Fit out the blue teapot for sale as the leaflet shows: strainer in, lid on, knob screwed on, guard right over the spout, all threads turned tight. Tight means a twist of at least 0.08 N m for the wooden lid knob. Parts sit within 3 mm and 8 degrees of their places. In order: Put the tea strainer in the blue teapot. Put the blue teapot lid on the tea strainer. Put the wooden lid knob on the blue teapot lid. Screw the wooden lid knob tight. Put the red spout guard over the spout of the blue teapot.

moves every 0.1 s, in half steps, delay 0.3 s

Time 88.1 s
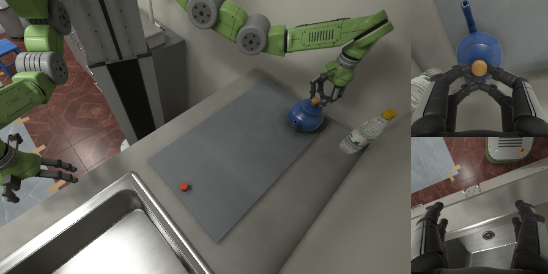C556 R391642301500600500591500541126t518426647i518574647m482574647r482426647e383601374 L612627383500600499462501593021t518518646i518481646m482495641r482505641e541584408

L487504486500610500500
L484504490500612500500
L482504491500610500500
L481504493500610500500
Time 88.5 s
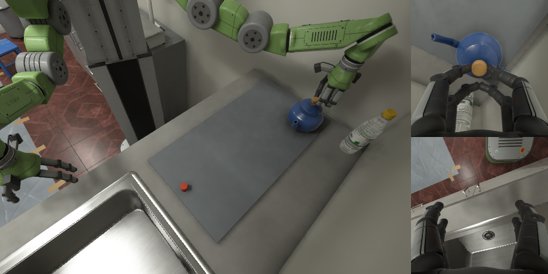C556 R391642301500600500591500541126t518426647i518574647m482574647r482426647e383601374 L612627379500600500551500586021t518518646i518481646m482495641r482505641e541581406

L479504499500610500500
L478504501500610500500
L480504505500610500500
L481504507500610500500
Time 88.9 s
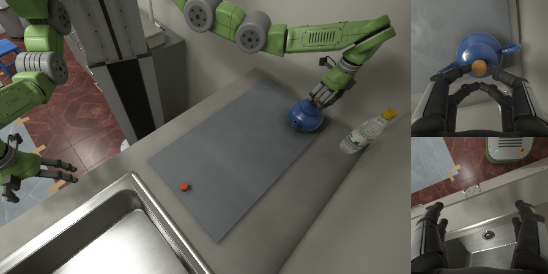C556 R391642301500600500591500541126t518426647i518574647m482574647r482426647e383601374 L609627377500600500595500530021t518518646i518481646m482495641r482505641e539581405

L483504510500610500500
L484504514500612500500
L487504515501612502500
L491504518501610502500
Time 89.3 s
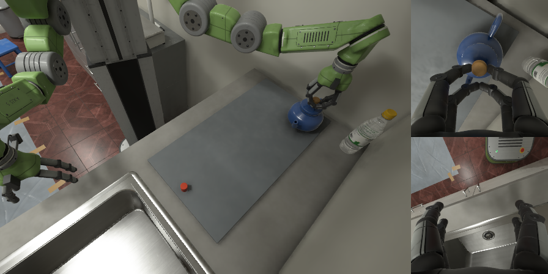C556 R391642301500600500591500541126t518426647i518574647m482574647r482426647e383601374 L605627377500600500582500442021t518518646i518481646m482495641r482505641e535581406

L493504519500610500500
L496504520500610500500
L499504518501610502500
L503504516501610502500
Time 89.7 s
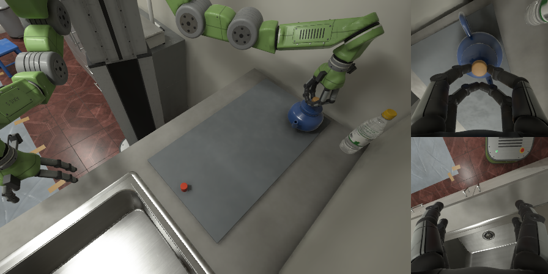C556 R391642301500600500591500541126t518426647i518574647m482574647r482426647e383601374 L604627380500600500522500402021t518518646i518481646m482495641r482505641e533579408

L505504515501602502500
L502504510500564500500
hold
hold
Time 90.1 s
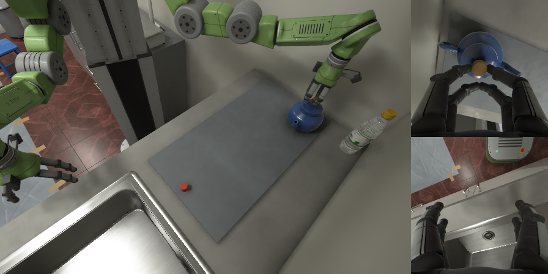C556 R391642301500600500591500541126t518426647i518574647m482574647r482426647e383601374 L604627383500600500443500418021t518518646i518481646m482495641r482505641e532576410

L496504502501500502500
hold
hold
L496500502t500485494i500523491m500511495r500489495
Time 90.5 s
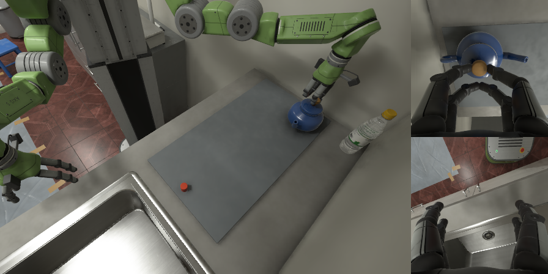C556 R391642301500600500591500541126t518426647i518574647m482574647r482426647e383601374 L605627384501600499422500437021t518518646i518481646m482495641r482505641e533574411

L496498502t500495499i500508498m500504499r500496499
L496496502t500501500i500499500m500499500r500501500
L496496500500492500500t500501500i500499500
L491496495500452500500t500501499i500499499m500498499r500502499
L489496490500408500500t500502500i500498500m500498500r500502500
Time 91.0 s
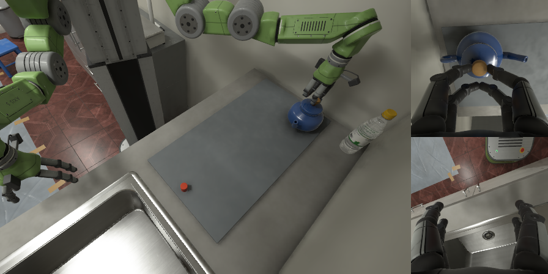C556 R391642301500600500591500541126t518426647i518574647m482574647r482426647e383601374 L605627385500600500422500437023t518519646i518480646m482494642r482506642e533574410

L490498487500390500500t500506500i500495500m500492501r500508501
L493498485500386500500t500507500i500494500m500486503r500514503
L496498482500386500500t500504500i500497500m500486503r500514503
L499498483500386500500m500489503r500511503
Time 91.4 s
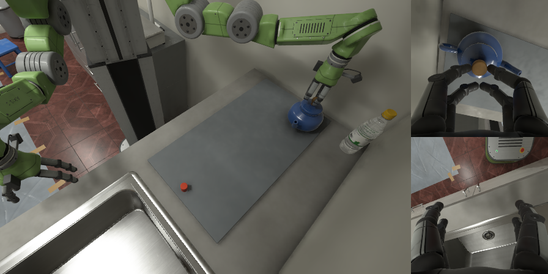C556 R391642301500600500591500541126t518426647i518574647m482574647r482426647e383601374 L604627383500600500458500409028t518522646i518478646m482491642r482509642e532576410

L502498486500386500500
L508496488500386500500m500496501r500504501
L508498490500386500500m500498501r500502501
L511498490502386499500
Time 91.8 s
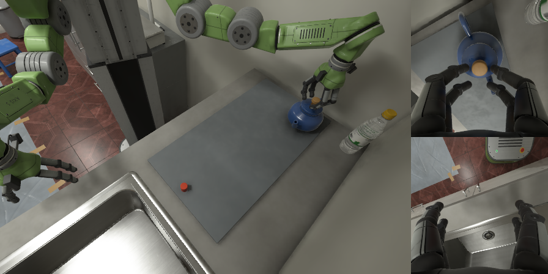C556 R391642301500600500591500541126t518426647i518574647m482574647r482426647e383601374 L604627379500600500541500409037t518527646i518473646m482476645r482523645e533580408

L513498494499386498500
L514496498499386498500
L512498503500386500500
L514496507500386500500
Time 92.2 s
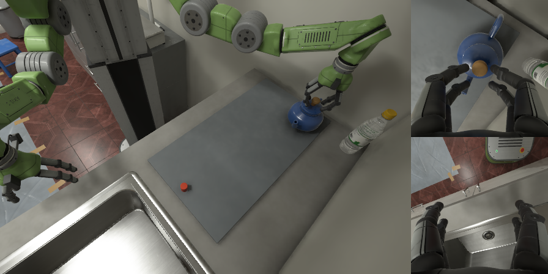C556 R391642301500600500591500541126t518426647i518574647m482574647r482426647e383601374 L607627377500600501596501471037t518527646i518474646m482474647r482526647e537581405

L511498510499386498500
L510496513499386498500
L508498516500386500500
L504496518500386500500
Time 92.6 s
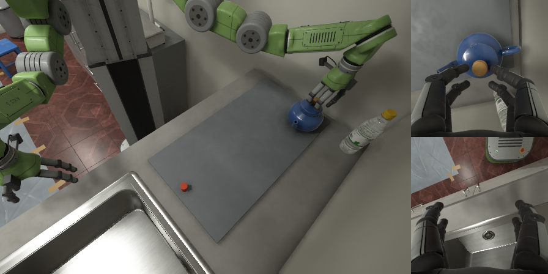C556 R392642301500600500591500541126t518426647i518574647m482574647r482426647e383601374 L611627377500600500578500562037t518527646i518474646m482474647r482526647e541581405

L499496518500386500500
L496498520500386500500
L493498519500386500500
L491498518500386500500
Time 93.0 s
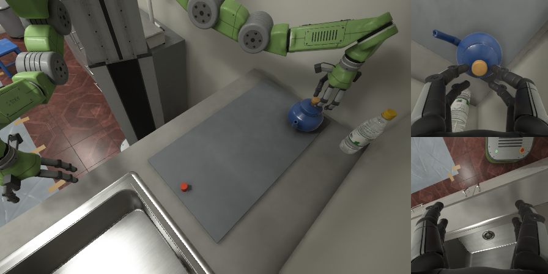C556 R392642301500600500591500541126t518426647i518574647m482574647r482426647e383601374 L612627380500600500515500599037t518527646i518474646m482474647r482526647e542581406

L487498515502386499500
L482498513500386500500
L480498509500386500500
L479498507500386500500
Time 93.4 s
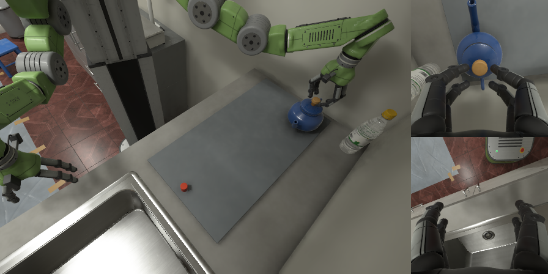C556 R391642301500600500591500541126t518426647i518574647m482574647r482426647e383601374 L612627384500600500435500576037t518527646i518474646m482474647r482526647e541584408

L479498503500386500500
L480496500500394500500
L487496500500434500500
L493498499
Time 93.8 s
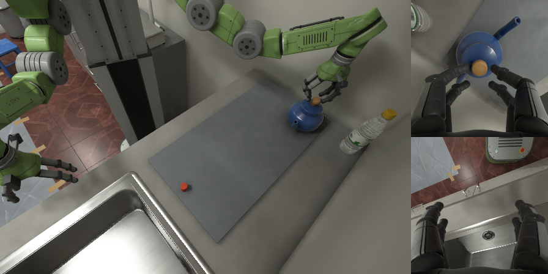C556 R391642301500600500591500541126t518426647i518574647m482574647r482426647e383601374 L608627386500600500400500500037t518527646i518474646m482474647r482526647e539589409

hold
hold
hold
L496496502500500500500t500495500i500505500m500506500r500494500
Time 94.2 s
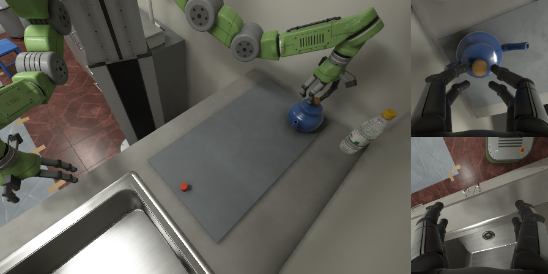C556 R391642301500600500591500541126t518426647i518574647m482574647r482426647e383601374 L606627385500600500408500461037t518527646i518474646m482474647r482526647e538591409

Lt500490500i500510500m500511500r500489500
L496498502t500489500i500511500m500512500r500488500
Lt500499500i500502500m500503499r500497499
Lt500493497i500512495m500511495r500489495
Lt500485493i500523490m500519490r500481490
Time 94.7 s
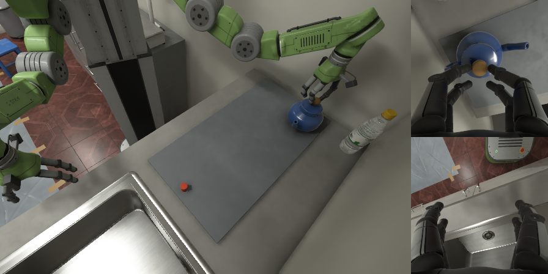C556 R391642301500600500591500541126t518426647i518574647m482574647r482426647e383601374 L606627385500600500408500461025t518520646i518479646m482481647r482519647e538591409

Lt500481491i500528487m500524488r500476488
Lm500515492r500485492
Lt500480492i500529487m500515493r500485493
hold
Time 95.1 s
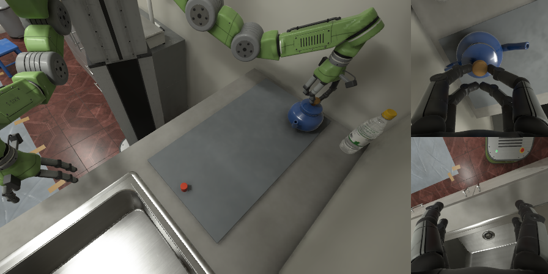C556 R392642301500600500591500541126t518426647i518574647m482574647r482426647e383601374 L606627385500600500408500462022t518519646i518481646m482494641r482506641e538591409

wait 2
L503500503500546500500
L511504504500594500500
L513504500500612500500
L513504499500612500500
L513506494500612500500
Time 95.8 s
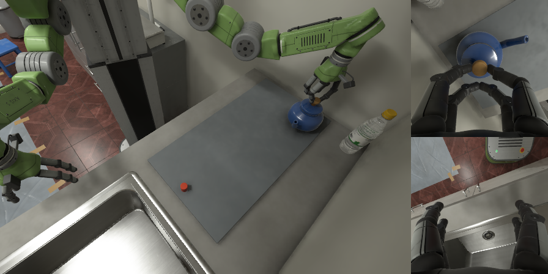C556 R391642301500600500591500541126t518426647i518574647m482574647r482426647e383601374 L608627386500600500400500494021t518518646i518481646m482495642r482505642e539590409

L511506490500612500500
L508504488502612499500
L505504487502614499500
L501506484500614500500
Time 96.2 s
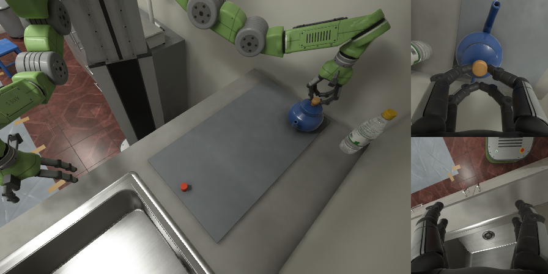C556 R391642301500600500591500541126t518426647i518574647m482574647r482426647e383601374 L611627384500600500429500570021t518518646i518481646m482495642r482505642e541585408

L498504486500612500500
L493504485500612500500
L491504485500614500500
L487506486500614500500
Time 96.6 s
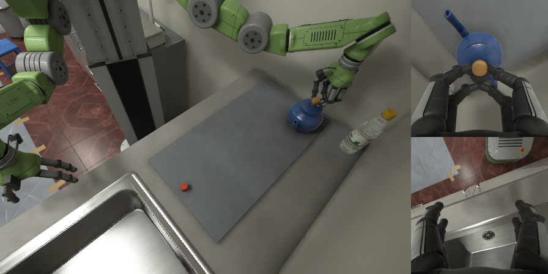C556 R391642301500600500591500541126t518426647i518574647m482574647r482426647e383601374 L613627381500600500505500600021t518518646i518481646m482495642r482505642e542582407

L486506489500612500500
L483504492500612500500
L482504495500612500500
L481506498500612500500
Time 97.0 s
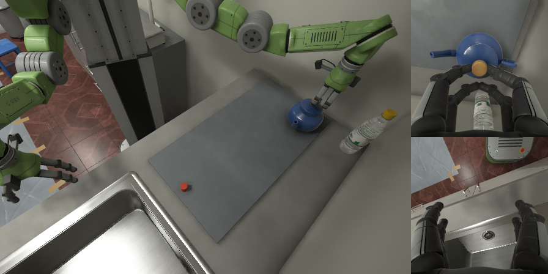C556 R391642301500600500591500541126t518426647i518574647m482574647r482426647e383601374 L611627378500600500578500563021t518518646i518481646m482495642r482505642e541581405

L480504500500614500500
L480504505500614500500
L482506508498612501500
L484506512499612503500
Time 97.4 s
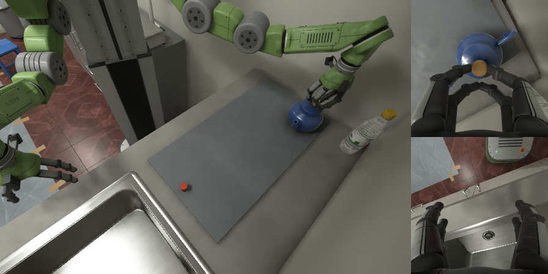C556 R391642301500600500591500541126t518426647i518574647m482574647r482426647e383601374 L608627377500600501600500494021t518518646i518481646m482495642r482505642e539581405

L486504513501614502500
L490504516500614500500
L491506518500612500500
L493504519501612502500
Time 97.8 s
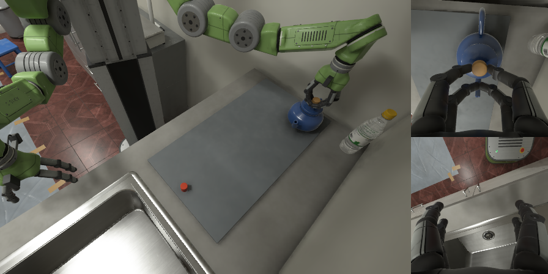C556 R391642301500600500591500541126t518426647i518574647m482574647r482426647e383601374 L605627378500600500562500422021t518518646i518481646m482495642r482505642e535581406

L498504519501612502500
L501504517501612502500
L503504516501606502500
L502504510501568502500
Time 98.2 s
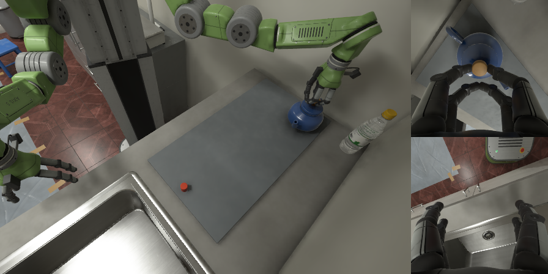C556 R391642301500600500591500541126t518426647i518574647m482574647r482426647e383601374 L604627382501600500483500401021t518518646i518481646m482495642r482505642e533579408

hold
hold
hold
L496502500t500490496i500515494m500508496r500492496
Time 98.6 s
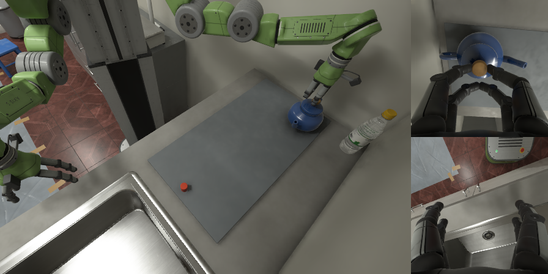C556 R391642301500600500591500541126t518426647i518574647m482574647r482426647e383601374 L605627384500600500429500429021t518518646i518481646m482495642r482505642e533575410

L496498500t500501500i500501500m500501500r500499500
Li500499500m500499500r500501500
L496498500500494500500t500502500i500499500m500499500r500501500
L492496497500458500500t500502500i500499500m500498500r500502500
L490496493500418500500t500502500i500498500m500498500r500502500
L490498489500398500500t500506500i500493500m500487502r500513502
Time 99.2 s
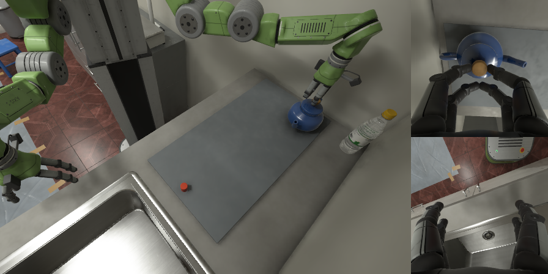C556 R392642301500600500591500541126t518426647i518574647m482574647r482426647e383601374 L605627384500600500429500429025t518520646i518479646m482493643r482507643e533575410

L493498485500396500500i500495500m500485503r500515503
L497498484500396500500i500498500m500486503r500514503
L500498485499396498500t500500501
L503496488499396498500m500495501r500505501
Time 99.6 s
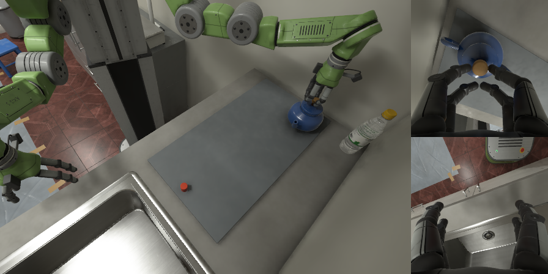C556 R391642301500600500591500541126t518426647i518574647m482574647r482426647e383601374 L604627382500600500473500404031t518523646i518476646m482489643r482511643e533577409

L506496489500396500500
L506498489500396500500
L509498491500396500500
L511498495500396500500
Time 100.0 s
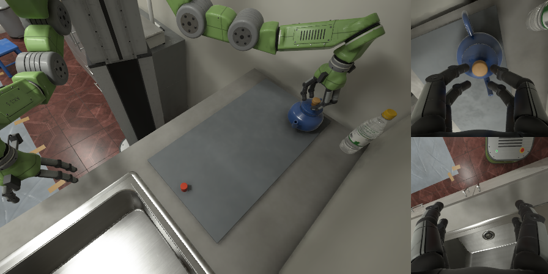C556 R392642301500600500591500541126t518426647i518574647m482574647r482426647e383601374 L605627378500600500557500418036t518526647i518474646m482475646r482525646e535581406

L512496497499396498500
L512498501499398498500
L512498503500404500500
L506498504500440500500
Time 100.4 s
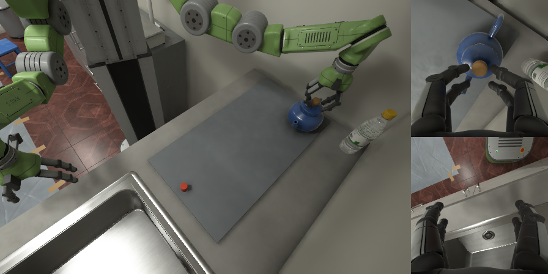C556 R391642301500600500591500541126t518426647i518574647m482574647r482426647e383601374 L607627377499600500596501472036t518526647i518474646m482474646r482526646e538581405

L501496502499478498500
hold
hold
hold
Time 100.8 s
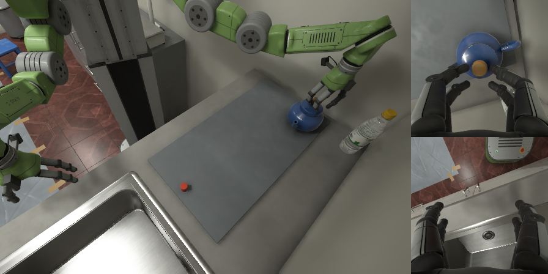C556 R392642301500600500591500541126t518426647i518574647m482574647r482426647e383601374 L610627377499600500594500535036t518526647i518474646m482474646r482526646e540581405

Lt500493499i500505500m500505500r500495500
L497498499t500488499i500511500m500510500r500490500
Lt500488499i500511500m500511500r500489500
Lt501500500i500505500m500505500r500495500
Lt500489495i500517493m500513494r500487494
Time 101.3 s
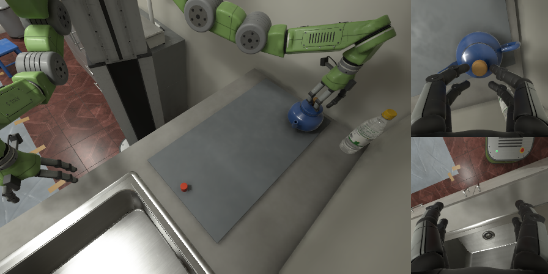C556 R391642301500600500591500541126t518426647i518574647m482574647r482426647e383601374 L610627377500600500593500536033t518524647i518475646m482475646r482525646e540581405

Lt500477488i500533482m500527485r500473485
Lt500468482i500542473m500535477r500465477
L498498501t500470483i500541474m500525483r500475483
L498502501t500468482i500543473m500526483r500474483
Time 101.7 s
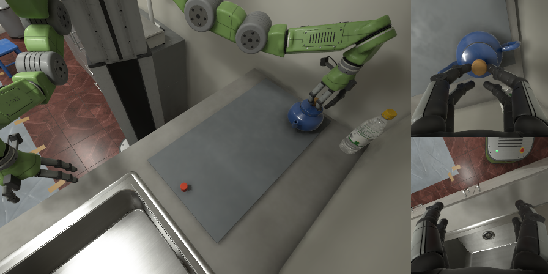C556 R391642301500600500591500541126t518426647i518574647m482574647r482426647e383601374 L610627376500600500593500536023t519519647i518480647m482486645r482514645e540581405

L496506502t500468483
L496510502
L496514502501500502500
L496516502
